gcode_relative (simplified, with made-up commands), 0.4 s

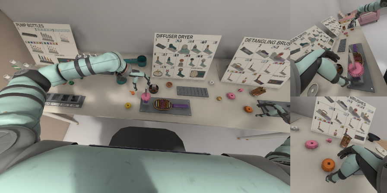R 342 -685 53, 21 35 -91, 86 -51 0, 66, tips 13 0 105, 18 79 105, 3 78 105. L 395 40 174, -33 -21 -92, -52 85 -1, 66, tips 12 0 104, 18 -79 105, 4 -78 105. Base. Camera 95 3 629, 46 4 -89, 7 -100 -1

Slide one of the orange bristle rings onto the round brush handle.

T1 G91 G1 X8.3 Y4.9 Z-10.6 A0.1 B0.1 C-3.6 S65.9
T2 G91 G1 X0.0 Y0.0 Z0.0 A0.0 B0.0 C0.0 S66.8
